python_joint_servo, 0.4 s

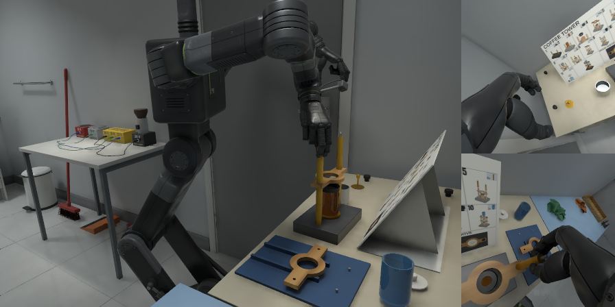R joints 103 20 -114 110 84 -103 163, 403 -137 258, 1 0 -100, 25 -97 0, 10, tips 15 33 124, 23 58 126, 6 59 125, -10 42 56, -22 42 51. L joints -30 118 37 115 96 -50 29, 450 288 417, 0 0 -100, -95 30 0, 70, tips 15 -4 124, 24 -89 126, 6 -90 126, -10 -40 66, -22 -39 59. Torso joints 374. Base. Camera 370 -1037 503, -23 94 -27, 97 23 -5
right.servo_j([1.794, 0.354, -1.990, 1.912, 1.458, -1.796, 2.837])
right.gripper.move(0.010)
right.move_thumb(0.015, 0.033, 0.124)
right.move_index(0.023, 0.058, 0.126)
right.move_middle(0.006, 0.059, 0.125)
right.move_ring(-0.010, 0.042, 0.056)
right.move_little(-0.022, 0.042, 0.051)
left.servo_j([-0.524, 2.051, 0.650, 2.001, 1.679, -0.869, 0.498])
left.gripper.move(0.070)
left.move_thumb(0.015, -0.004, 0.124)
left.move_index(0.024, -0.089, 0.126)
left.move_middle(0.006, -0.090, 0.126)
left.move_ring(-0.010, -0.040, 0.066)
left.move_little(-0.022, -0.039, 0.059)
torso.move(0.374)
base.move(0.000, 0.000, 0.000)

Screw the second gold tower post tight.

right.servo_j([1.798, 0.358, -1.993, 1.928, 1.438, -1.788, 2.806])
right.gripper.move(0.011)
right.move_thumb(0.016, 0.033, 0.124)
right.move_index(0.023, 0.059, 0.126)
right.move_middle(0.006, 0.061, 0.125)
right.move_ring(-0.010, 0.043, 0.056)
right.move_little(-0.021, 0.041, 0.051)
left.servo_j([-0.523, 2.049, 0.650, 2.001, 1.679, -0.869, 0.497])
left.gripper.move(0.071)
left.move_ring(-0.010, -0.040, 0.065)
left.move_little(-0.021, -0.039, 0.059)
